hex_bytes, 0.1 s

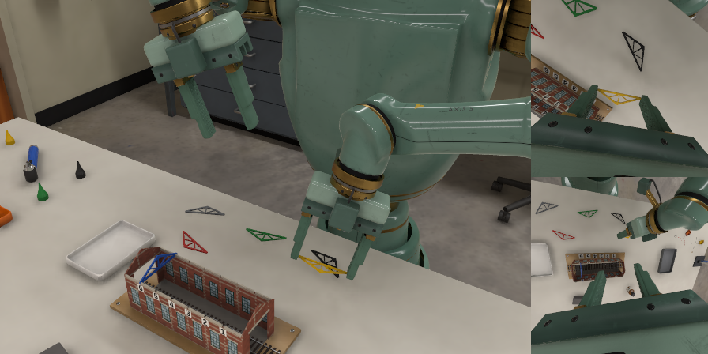R -46 270 572, 33 94 -9, 90 -34 -27, 50. L 86 490 572, -26 96 -10, 94 23 -25, 74. Camera 550, 0 52 85, 100 0 0

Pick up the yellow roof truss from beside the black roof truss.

8008008008008008008B07BF7807C590F77D92F5EC
